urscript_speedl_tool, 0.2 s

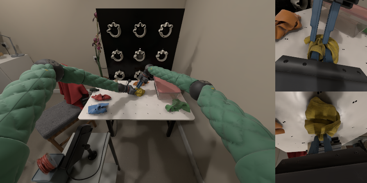R 5 560 828, -52 82 -24, 42 0 -91, 16. L 11 603 817, 82 42 38, 42 0 -91, 13. Base. Head 2 36. Camera 635, 0 60 80, 100 0 0

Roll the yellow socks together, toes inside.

speedl(in_tool([-0.042, 0.012, 0.000, -0.01, -0.05, 0.00]), a=5) # right
rq_move(219) # right
speedl(in_tool([0.000, 0.000, 0.000, 0.00, 0.00, 0.00]), a=5) # left
rq_move(226) # left
set_base([0.000, 0.000, 0.00])
set_head([0.00, 0.00])
